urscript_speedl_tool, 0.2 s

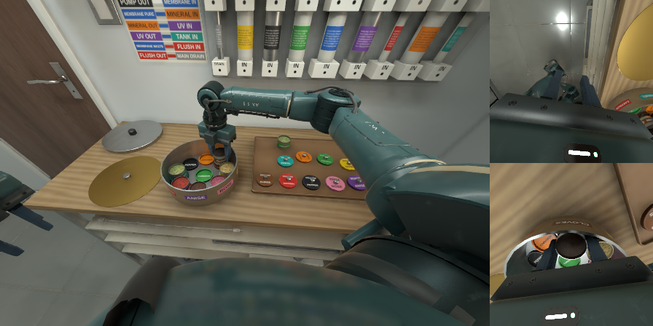R -86 382 433, 0 100 0, 90 0 -44, 51. L -393 302 119, 1 100 0, 32 0 95, 36. Base. Head -26 44. Camera 1252, 0 70 72, 100 0 0

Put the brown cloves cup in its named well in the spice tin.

speedl(in_tool([0.001, -0.001, 0.064, 0.00, 0.00, 0.00]), a=5) # right
rq_move(159) # right
speedl(in_tool([0.000, 0.000, 0.000, 0.00, 0.00, 0.00]), a=5) # left
rq_move(172) # left
set_base([0.000, 0.000, 0.00])
set_head([0.00, 0.00])
